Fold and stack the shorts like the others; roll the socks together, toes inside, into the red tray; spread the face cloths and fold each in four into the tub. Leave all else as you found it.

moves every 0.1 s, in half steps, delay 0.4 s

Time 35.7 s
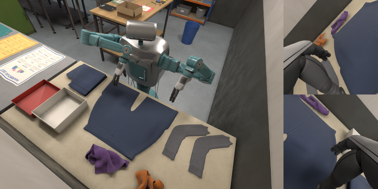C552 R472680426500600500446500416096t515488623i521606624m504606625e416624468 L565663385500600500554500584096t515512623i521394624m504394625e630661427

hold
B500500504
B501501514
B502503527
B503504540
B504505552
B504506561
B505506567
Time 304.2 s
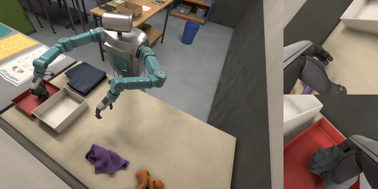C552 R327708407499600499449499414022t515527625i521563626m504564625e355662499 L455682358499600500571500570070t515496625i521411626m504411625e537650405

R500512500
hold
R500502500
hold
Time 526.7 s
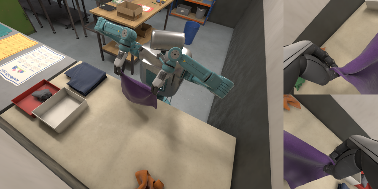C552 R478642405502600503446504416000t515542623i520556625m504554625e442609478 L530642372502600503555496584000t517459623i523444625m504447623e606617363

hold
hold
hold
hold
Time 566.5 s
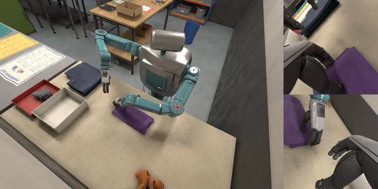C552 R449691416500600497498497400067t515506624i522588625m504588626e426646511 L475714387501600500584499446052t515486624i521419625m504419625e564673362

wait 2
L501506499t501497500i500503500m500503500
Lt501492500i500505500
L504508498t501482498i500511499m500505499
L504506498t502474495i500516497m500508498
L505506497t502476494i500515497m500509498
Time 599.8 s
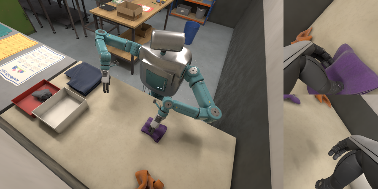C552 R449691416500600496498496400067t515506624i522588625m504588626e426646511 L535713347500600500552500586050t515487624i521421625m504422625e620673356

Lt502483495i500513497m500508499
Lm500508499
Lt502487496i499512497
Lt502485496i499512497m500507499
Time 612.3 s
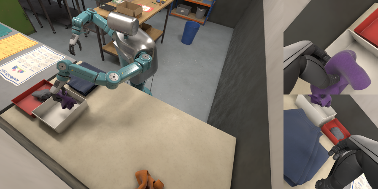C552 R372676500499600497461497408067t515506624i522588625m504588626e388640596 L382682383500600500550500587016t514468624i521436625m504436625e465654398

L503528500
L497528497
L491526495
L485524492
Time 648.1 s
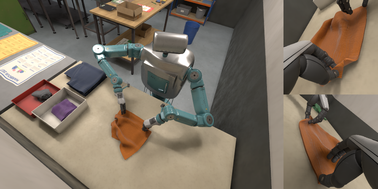C552 R480714381508595471524470408040t515521623i521575625m504577625e428654473 L525713347499600500596501527001t518458623i522441626m504443625e617691355

R500512497522502506500t500492501
R500510500513500503500t500492501e513476479
R497510503506500502500
Rt500494500
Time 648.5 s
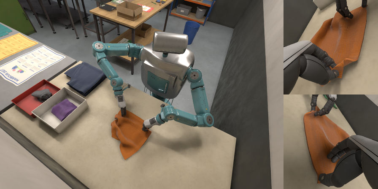C552 R480715380504599490525489404042t515520624i521577626m504577625e431644464 L525713347499600500596501527001t518458623i522441626m504443625e617691355

hold
hold
hold
Rt500498500
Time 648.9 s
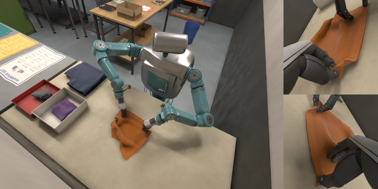C552 R480715380501600498525498403047t515516625i521577626m504577625e435638458 L525713347499600500596501527001t518458623i522441626m504443625e617691355

R499508501503500500500m500501500
Rt500499500
Rt500501500i500497500m500497500
R499506501t500504500m500499500
Rt501514498i500491499m500496499
R500506497t501523496i499486497m500493498
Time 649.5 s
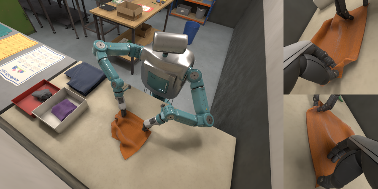C552 R480715380501600499525499403048t515514624i521577625m504577625e435638458 L525713347499600500596501527001t518458623i522441626m504443625e617691355

R501508496t502524495i499485497m500491498
R501506496t501518496i499487497m500491499
R501504496t501512497i500490498m500492499
R502504494t500508498i500491498m500493499
R501504493t500507498i500493498m500494499
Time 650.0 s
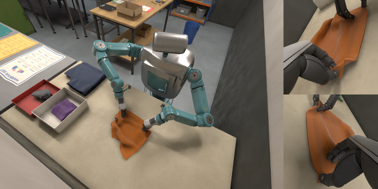C552 R480715379501600499525499403032t516525623i521570625m504573624e435638457 L525713347499600500596501527001t518458623i522441626m504443625e617691355

R501506493t500507498i500493499m500495500
R500506494t500509497i500492498m500495500
R500506494i500492498
R501506493t500511496i500491497m500495499
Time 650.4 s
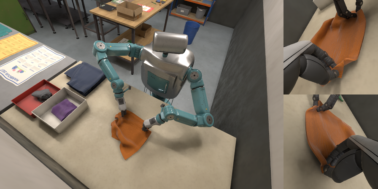C552 R481716378501600499525499403005t517541620i521558622m504563623e435638456 L525713347499600500596501527001t518458623i522441626m504443625e617691355

R501506493i499490497m500495499
R501506493t500512496
Ri499490497
R500506497t501513495i500489496m500497499
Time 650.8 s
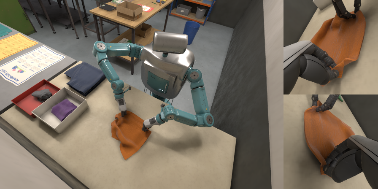C552 R481716377501600499525499403002t517541621i521557623m504559623e436638455 L525713347499600500596501527001t518458623i522441626m504443625e617691355

Rt501514495i500488496m500497500
hold
R500506500 Lm501507497
R500506500t502515494i499487495m500498500
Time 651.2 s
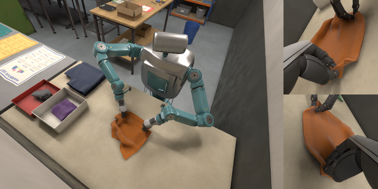C552 R481716376501600499525499403000t516541621i520556624m504555622e437638454 L525713347499600500596501527001t518458623i522441626m504443625e617691355

hold
R500504500t502511496m501497500
Ri500489496
hold
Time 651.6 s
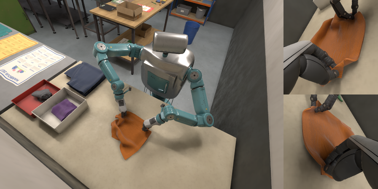C552 R481716375501600499525499403000t515546620i521553623m504552622e437638454 L525713347499600500596501527001t518458623i522441626m504443625e617691355

Rt503512495i499488495m500498499
Rm500497499
hold
hold
Ri500487495
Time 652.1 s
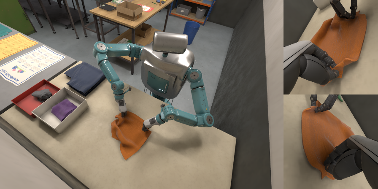C552 R482716375501600499525499403000t514546621i520553624m505550623e437638453 L525713347499600500596501527001t518458623i522441626m504443625e617691355

R497504503497500500500t503511495i500488495m500498499
R498504509491500498500t503504499i500495498m500502500
R498506511487500497500t501493502i500504500m499508501
R498504511494500498500t501483504i500511501m500512502
R496504510501500501500t501486504i501507501m500509502
R496506510504500501500t501481503i501512501m500513502
R498508511504500501500i501507500m500509501
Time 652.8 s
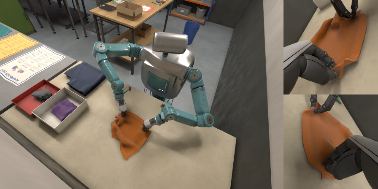C552 R481716376502600495525494403000t515546621i521553625m505551623e435640455 L525713347499600500596501527001t518458623i522441626m504443625e617691355

R498508511504500501500t500479502i500512500m499514501
R496508510t500484502i500504500m499507501
R496508510503500500500t500480501i499505500m499510500
R495510512t500483500i500501500
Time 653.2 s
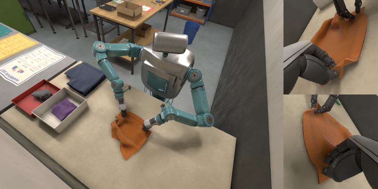C552 R481715377502600494525494403014t515535623i521564625m504564625e434640458 L525713347499600500596501527001t518458623i522441626m504443625e617691355

R496510510503500500500t501478499i500506500m500511499
R496510510t501480499i500506500m501505500
Ri500506500m501501500
Rt499486499i500501500m501500500
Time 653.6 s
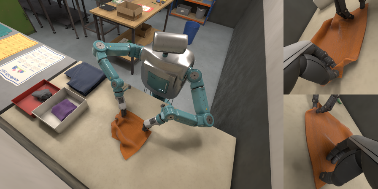C552 R481715379501600496525495403036t515522624i521572625m503575626e434640458 L525713347499600500596501527001t518458623i522441626m504443625e617691355

Rt499506500i500492499m500497499
Rt499519499i499486498m500495499
R497508503t499526498i499484497m500493499
Rt500522497i499488497m500494499
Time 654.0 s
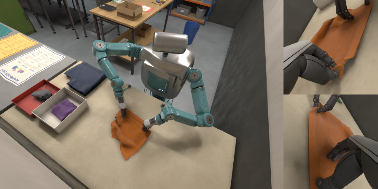C552 R480715380501600497525496403055t517509623i521578625m504580625e434639459 L525713347499600500596501527001t518458623i522441626m504443625e617691355

Rt500512499i500492499m500494500
Rt499501500i500497500m500494500
Rt499496502i500499502
Rt499495502
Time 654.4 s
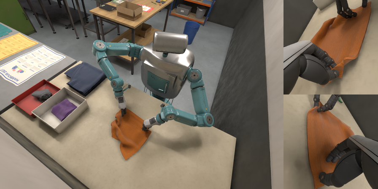C552 R480716381501600497525497403023t517530622i520561623m504574624e434639459 L525713347499600500596501527001t518458623i522441626m504443625e617691355

Rt499494502i501501501m500497500
Ri501501501m500497501
Rt499494502
hold
Rm500498500
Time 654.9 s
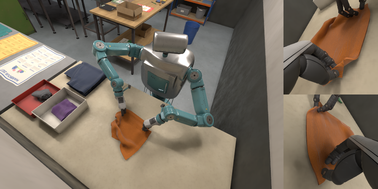C552 R480716380501600496525496403017t516532622i520558624m504569624e434640459 L525713347499600500596501527001t518458623i522441626m504443625e617691355

Rm500497500
hold
R499502501501502501500i500502501m500498500
R499498501t499495501i500506501m500500499
R499492501t499495501i500510501m500502500
R499486501t499497501i500507500m500501500
R500486500t500496500i500506500m500503500 L500496500
R500488500t500498500 L500490500
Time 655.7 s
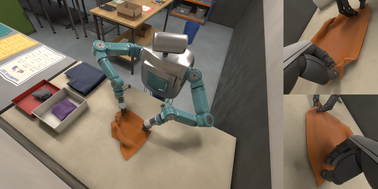C552 R480715380501600497524497403020t516528624i521561625m504567626e434639459 L525713347499600500596501527001t518458623i522441626m504443625e617691355

R499482501t500497500i500503500m500503500 L497478503500502503500
R496476504501502499500 L496466504499502504500
R488472511501506493500i500502500m500502500 L495454503496498507500
R478474515502510486500t500499500 L490448505496494510500
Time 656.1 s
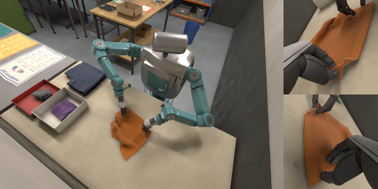C552 R480713381501600497524497403029t515524624i521569625m504569625e434638460 L525712347499600500596501527001t518458623i522441626m504443625e617691355

R472476523502510483500t500499500 L489448506496492510500
R469480526503510484500i500501500m500501500 L489448506498492509500
R470480527503510487500t500499500 L488446508498494509500
R472482526502510489500t500499500i500501500e491500546 L488446508498494509500e487490494
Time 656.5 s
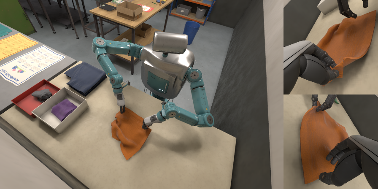C552 R478707383506600498520496402034t515522625i521571625m504572625e433635465 L524703348494600498596507528001t518458623i522441626m504443625e615688353

R473482524502508489500e493502544 L488448508498494509500e481480488
R476482521502508489500t500499500m500501500e495504539 L486448506496494507500
R481484515502508489500 L486448506498494506500
R486484509502508486500 L486446506498494509500
